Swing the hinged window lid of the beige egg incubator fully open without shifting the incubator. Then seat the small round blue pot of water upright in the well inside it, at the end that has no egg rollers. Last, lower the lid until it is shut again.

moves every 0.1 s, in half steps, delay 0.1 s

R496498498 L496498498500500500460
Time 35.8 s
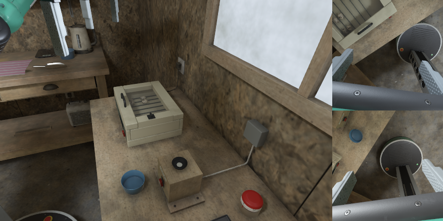C534 R452527314500600500458500409110e397485239 L452532416501600500458500409110e386491481

L496510506500502498460
L495528520500508498460
L492550537498516496462
L491568549498522494500
L491578555498528492500
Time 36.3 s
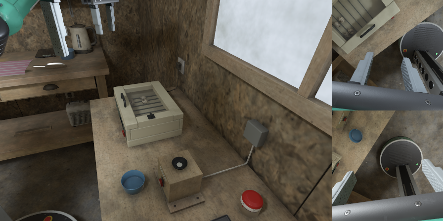C534 R452527314500600500458500409110e397485239 L451543423503600498449500414036e379499485

L491582557496532492500
L491580555495534490500
L491578553497534490500
L493576550497534490500
L493578550497534490500
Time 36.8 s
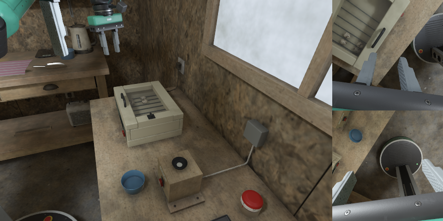C534 R452527314500600500458500409110e397485239 L450565438510599492425502434036e363506487

L495582548497534490500
L496586542496534492500
L498590532496532492500
L501594522498528492500
L503582512500522494500
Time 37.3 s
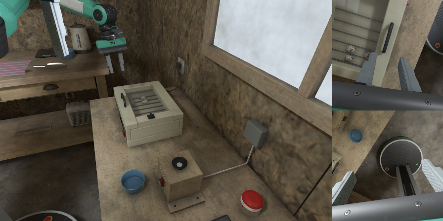C534 R452527314500600500458500409110e397485239 L450590449514598484409507460036e358511488

L504558502500514496500e519518509
L502532496500508496500
L498510496
hold
hold
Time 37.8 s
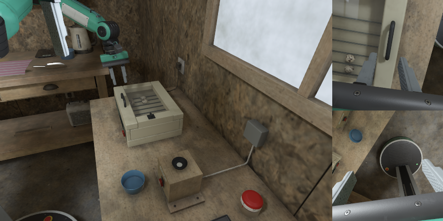C534 R452527314500600500458500409110e397485239 L451599449515597483406509467036e361513489

hold
hold
hold
L496496498
hold
hold
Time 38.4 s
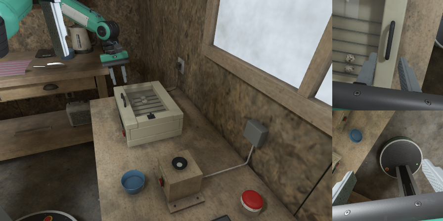C534 R452527314500600500458500409110e397485239 L451599449515597483406509467036e361513489

hold
L498500498
L500512496
L502530494
L503544490
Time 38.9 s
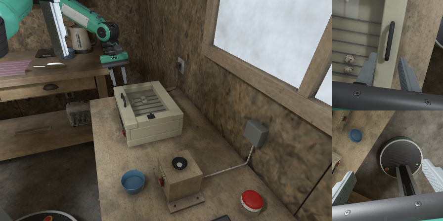C534 R452527314500600500458500409110e397485239 L452602449515597483406509467036e363514489

L503552488500498500500
L503552490
L504546492
L502534492e530516502
L500524494e518514503
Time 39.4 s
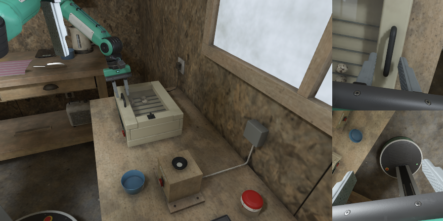C534 R452527314500600500458500409110e397485239 L454616446515597483406509466036e372516490

L500512496
hold
hold
L496498500500500500471
hold
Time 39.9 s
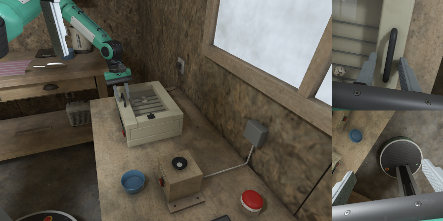C534 R452527314500600500458500409110e397485239 L454618446515597483406509466024e373517490

hold
hold
L500494500
L504476502
L510454503500500500500
L522430507500500500500
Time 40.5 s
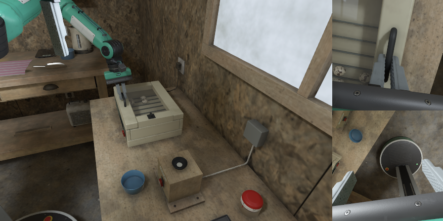C534 R452527314500600500458500409110e397485239 L454615446515597483406508466010e371516490

L535414512500500502500
L547410517e510510501
L555414519500500500500e520516503
L563420522e536516502
L570428526500500500500e550514501
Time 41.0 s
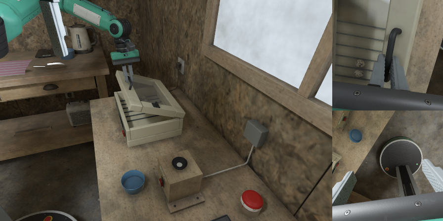C534 R452527314500600500458500409110e397485239 L465593450512598482406505466010e374518491

L578436528e560520501
L584444531500498498500
L590454533500498498500
L592462535500498500500
L594472535
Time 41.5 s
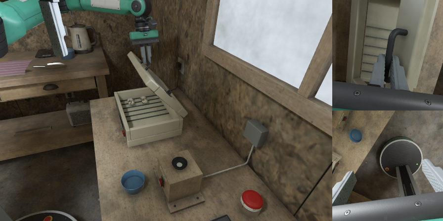C534 R452527314500600500458500409110e397485239 L486576458510598481406503466010e392524489

L594482535502498500500
L594490535502498502500
L596498535
L594508535
L590514533500498500500
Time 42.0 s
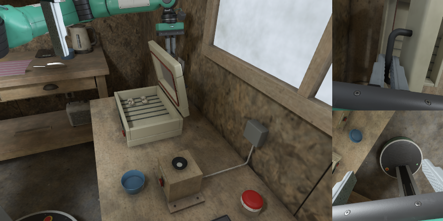C534 R452527314500600500458500409110e397484239 L512573467508598480406501467010e418534481

L570516526
L549514517502498500500
L523506509
L504500502
hold
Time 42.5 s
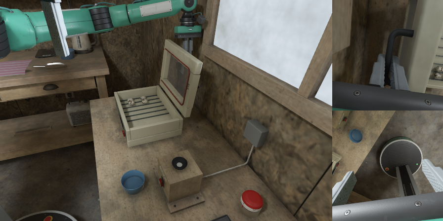C534 R452527314500600500458500409110e396484239 L526576472507598480406499467010e431539474

hold
hold
hold
L498498498502498500506
hold
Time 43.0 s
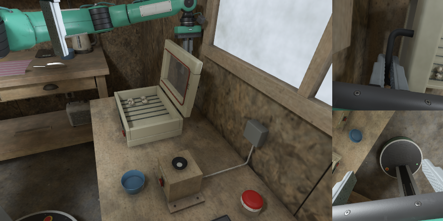C534 R452527314500600500458500409110e396484239 L526576472507598480406500466016e431539474

hold
L496496498
L494486496
L492468496
L494462498502500494500
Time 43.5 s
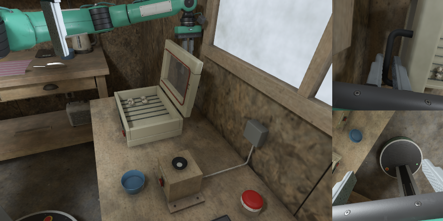C534 R452527314500600500458500409110e396484239 L526575472507598481406500466015e431538474

L498472502505500484500
L504486508509500475500
L509490514510500469500
L511490513512500467500
L511490513512500467500
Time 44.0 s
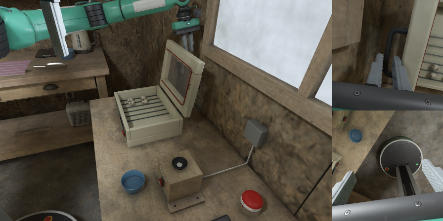C534 R452527314500600500458500409110e396484239 L528570474526596488408521466015e420535480

L511492513512500467500
L513492515512502465500
L513494515510502467500
L511494513510500469500
L499482510509500475500e469492512
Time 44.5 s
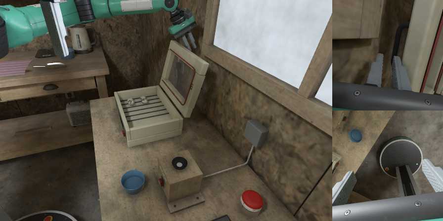C534 R452527314500600500458500409110e396484239 L532568479554584498419551471016e408529485

L476460503
L462448500502500496500
L462454498
L474468498
L488484499
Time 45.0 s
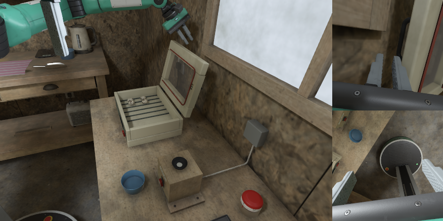C534 R452527314500600500458500409110e396484239 L526559480561579501424559472016e400526488

hold
hold
hold
L496496498
hold
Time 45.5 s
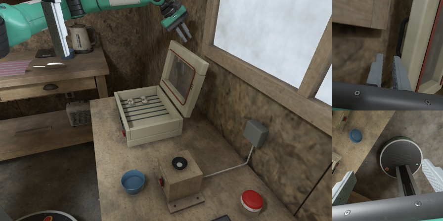C534 R452527314500600500458500409110e396484239 L526558480561579500424559472016e400526488

L494496498
L494496498
L496496498
hold
hold
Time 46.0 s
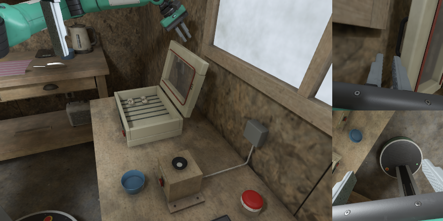C534 R452527314500600500458500409110e396484239 L526558480561579500424559472016e399526488

hold
hold
hold
hold
hold
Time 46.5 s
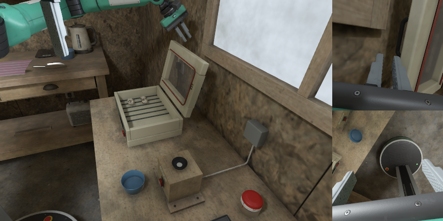C534 R452527314500600500458500409110e396484239 L526558480561579500424559472016e399526488

hold
hold
hold
hold
hold
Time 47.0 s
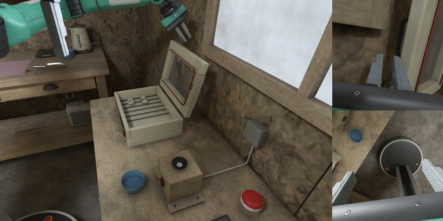C534 R452527314500600500458500409110e396484239 L526558480561579500424559472016e399526488

hold
L479496481500500500540
L460496460500500500540
L442498437500498500540
L431502420498498502540
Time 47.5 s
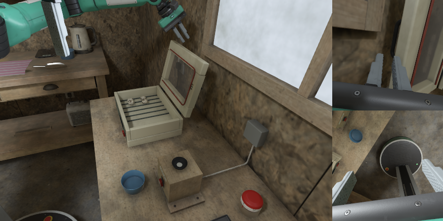C534 R452527314500600500458500409110e396484239 L520558474561579501424559472016e393524489

L431510410496494506540
L439520407497490510540e496498500
L449532407495488512540
L456538402495488514540
L460542402495486516537
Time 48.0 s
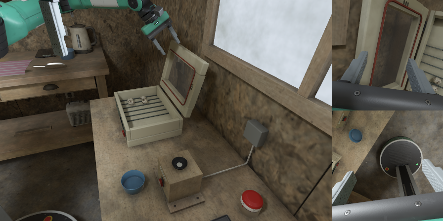C534 R452527314500600500458500409110e397485239 L504564450555584503423552464082e392522489

L464544402493484516500
L466548404493482516500
L466548404495482516500
L466548404493482518500
L466548404493482518500
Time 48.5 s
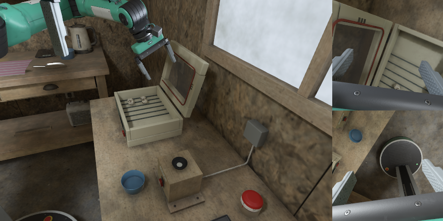C534 R452527314500600500458500409110e397484239 L496577423541591506423538449109e409529485

L466548404493482518500
L466546402493482516500
L466546402493482518500
L466546402495482518500
L466546402495482516500e575550444
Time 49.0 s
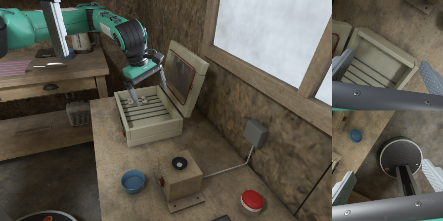C534 R452527314500600500458500409110e396484239 L487591397523597505428521434109e431543473

L466546402493484516500
L468546404493484516500
L467548406495484514500
L469554408495486512500
L471562414495488512500
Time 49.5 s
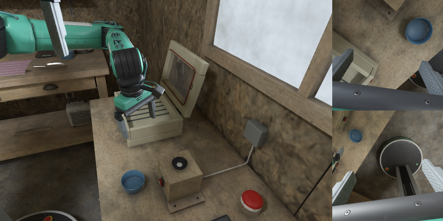C534 R452527314500600500458500409110e396484239 L479604371508600503437507423109e447557456

L474574427497490512500
L479582445496492508500
L488572469
L493550488498498500500e501518486
L496526496
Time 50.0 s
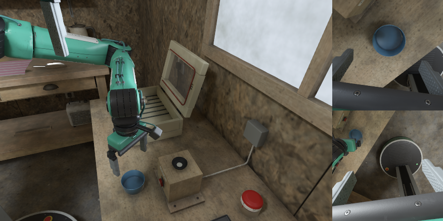C534 R452527314500600500458500409110e397484239 L475624356500600500443500418109e451568446

hold
hold
hold
hold
hold
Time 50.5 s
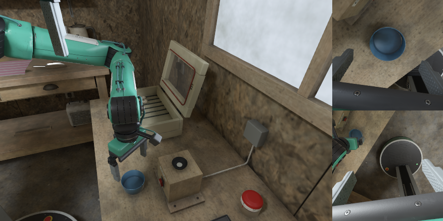C534 R452527314500600500458500409110e396484239 L475627356500600500443500418109e451568446

L498498500
L500498500
hold
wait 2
L496518498
L496540498
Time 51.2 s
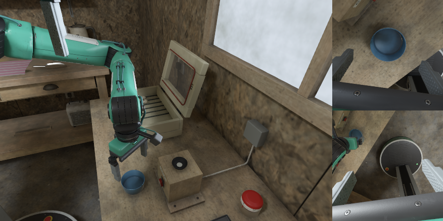C534 R452527314500600500458500409110e397484239 L475627356500600500443500418109e450569446

L498554498
L498560498
L498562496
L496558498
L496546500
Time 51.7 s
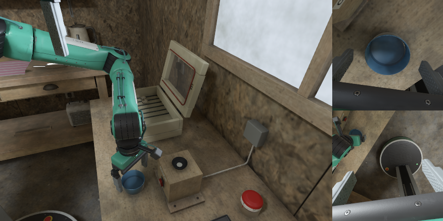C534 R452527314500600500458500409110e397484239 L475643355500600500443500418109e449575444

L496532498
L498514498
hold
L498498500
hold
L498498498500500500467
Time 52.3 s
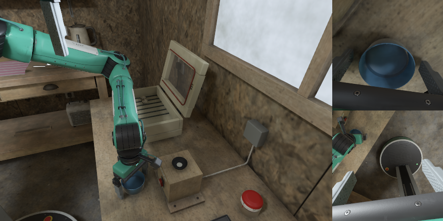C534 R452527314500600500458500409110e397484239 L475649356500600500443500418109e448577443

hold
hold
hold
L496494500
L496476500
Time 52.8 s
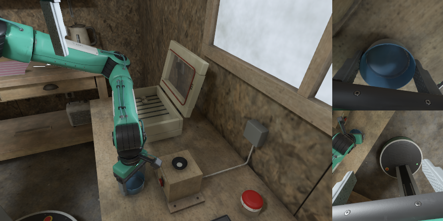C534 R452527314500600500458500409110e397484239 L475649355500600500443500418079e448577443

L498454500
L498430498e512470503
L500414500
L500406504500504500500
L499408512500508500500
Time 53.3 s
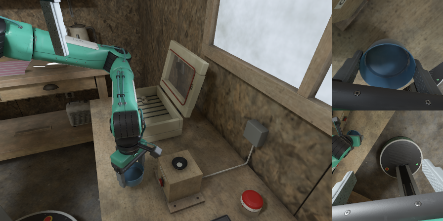C534 R452527314500600500458500409110e397484239 L475633356500600500443500418079e450569446

L502422536502512500500
L507440560502516500500
L510466578500520500500
R496498500 L511486588500522502500
L511496591500524502500
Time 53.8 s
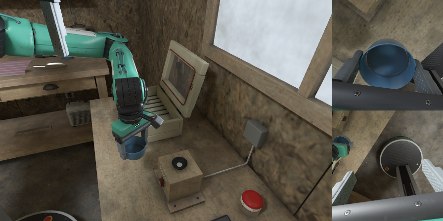C534 R452527314500600500458500409110e397484239 L477618370500600500431500428079e443558459

L511498590500524500500
L511498590500524500500
L511498590500526500500
L511498593500526500500
L511498591500524500500
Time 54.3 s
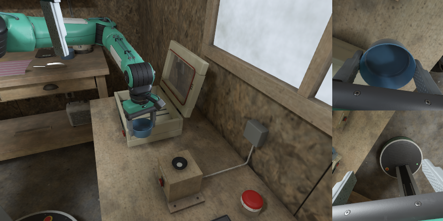C534 R452527314500600500458500409110e397484239 L481618395500600500416500446079e429546474

L511498591500522500500
L513498591502520498500
L513498589502518498500
L511502586500516500500
L506510564
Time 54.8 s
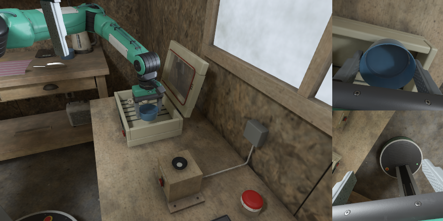C534 R452527314500600500458500409110e397484239 L485618421500600500407500463079e418536481

L502516540
L501510518
hold
hold
hold
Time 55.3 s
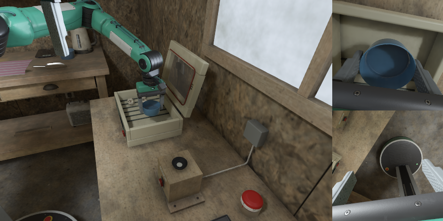C534 R452527314500600500458500409110e396485239 L487621429500600500406500465079e416534482

hold
hold
hold
hold
hold
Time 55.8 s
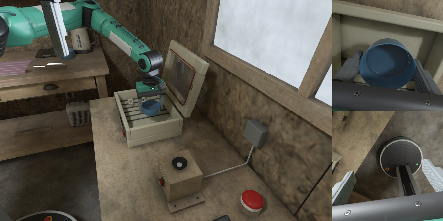C534 R452527314500600500458500409110e397484239 L487621429500600500406500465079e416534482

hold
L498500500
L498518500
L496536500
L496550500
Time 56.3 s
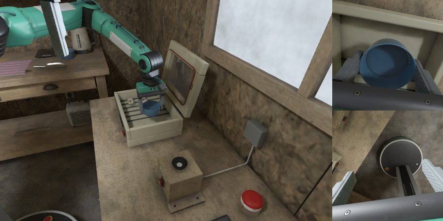C534 R452527314500600500458500409110e397484239 L487623429500600500406500465079e418535481

L496556500
L498550500
L496542498
L496530498
L496522498
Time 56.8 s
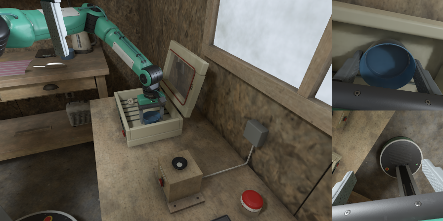C534 R452527314500600500458500409110e397484239 L486637429500600500406500465079e421540480

L498510498
hold
hold
hold
hold
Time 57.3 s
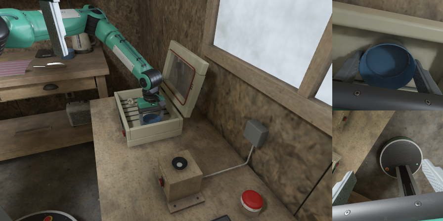C534 R452527314500600500458500409110e397484239 L486639429500600500406500465079e421541479

L498500500500500500521
hold
hold
hold
L496494498
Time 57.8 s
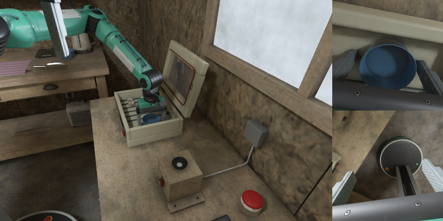C534 R452527314500600500458500409110e397485239 L487640429500600500406500465100e421541479

L496482498
L498468498
L500452498
L498444500
L496450500
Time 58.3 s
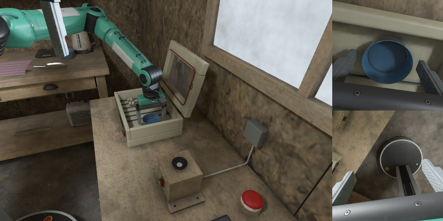C534 R452527314500600500458500409110e396484239 L487631429500600500406500465100e419537481

L498464498
L498478498
L498492500
hold
hold
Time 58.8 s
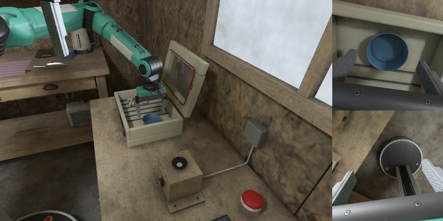C534 R452527314500600500458500409110e397484239 L487626429500600500406500465100e418536481

hold
hold
hold
hold
L498476498500500500460
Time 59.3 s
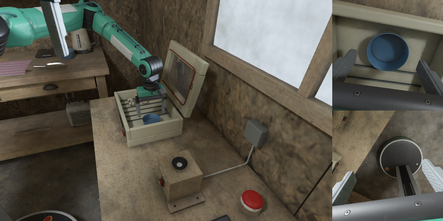C534 R452527314500600500458500409110e397484239 L487626429500600500406500465100e418536481

L498450498500500498460
L498422500500502496460
L498406500500502494460
L500396500501500490465e475482511
L502396500501500484500
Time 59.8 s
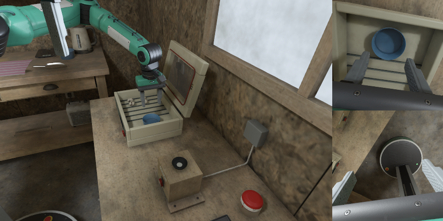C534 R452527314500600500458500409110e396484239 L487608429503600500406503466037e412530484

L508396508501502480500
L513400517501502480500
L520404531501502478500
L527412547501502476500
L532422560501502476500e459486510
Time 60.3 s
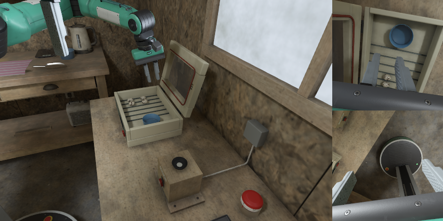C534 R452527314500600500458500409110e397485239 L491581434523597500408522468025e400523487

L536432572501502476500
L541444578503504476500
L543448582503504476500
L541450582501502476500
L543450582501502476500
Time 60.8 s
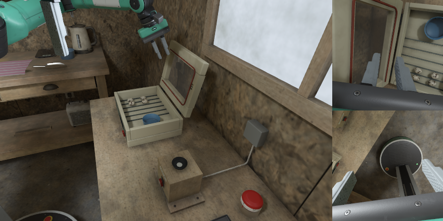C534 R452527314500600500458500409110e397485239 L503564457546589500415544470025e391519489

L547454579501502478500
L556464575501500480500
L568478568503500482500
L573492556503502486500
L562500536502500492500
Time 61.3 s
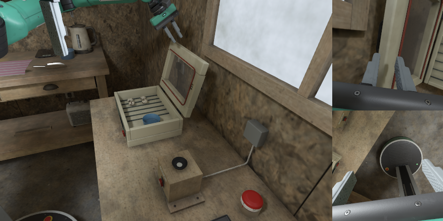C534 R452527314500600500458500409110e397485239 L518556476559581500423557472025e395522489

L543504520
L520502507
hold
hold
hold
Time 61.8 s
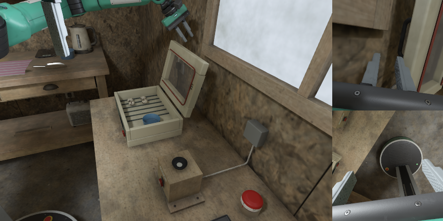C534 R452527314500600500458500409110e396484239 L527557480561579501424559472025e400525488

hold
hold
hold
L496498496
hold
